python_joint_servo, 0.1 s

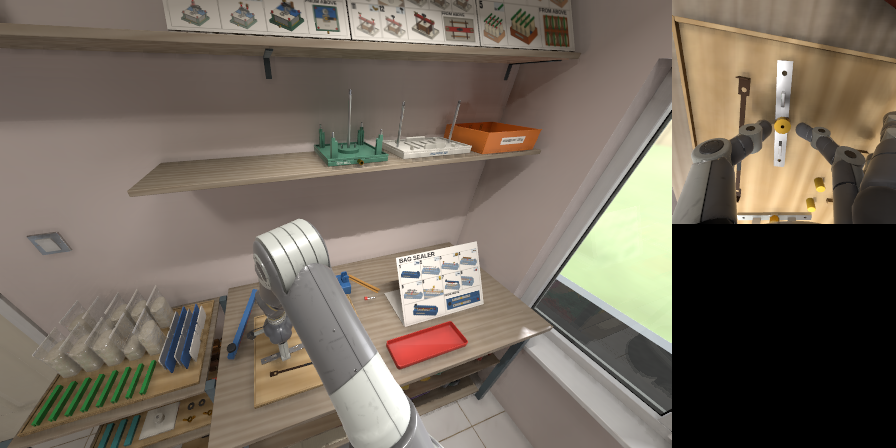R joints -26 41 -5 110 -1 34 0, 532 184 47, -1 0 -100, 99 12 -1, 32, tips 0 -29 176, 30 124 157, 0 26 178, -30 125 157. Torso joints 795. Base. Camera 26 131 886, 81 -25 -53, -29 -96 0
arm.servo_j([-0.446, 0.714, -0.093, 1.922, -0.023, 0.601, -0.007])
arm.gripper.move(0.032)
arm.move_thumb(0.000, -0.029, 0.176)
arm.move_index(0.030, 0.124, 0.157)
arm.move_middle(0.000, 0.026, 0.178)
arm.move_ring(-0.030, 0.125, 0.157)
torso.move(0.795)
base.move(0.000, 0.000, 0.000)

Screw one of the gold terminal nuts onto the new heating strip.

arm.servo_j([-0.443, 0.736, -0.088, 1.918, -0.014, 0.577, -0.003])
arm.move_thumb(0.000, -0.028, 0.176)
arm.move_index(0.030, 0.124, 0.158)
arm.move_middle(0.000, 0.027, 0.178)
arm.move_ring(-0.030, 0.124, 0.157)
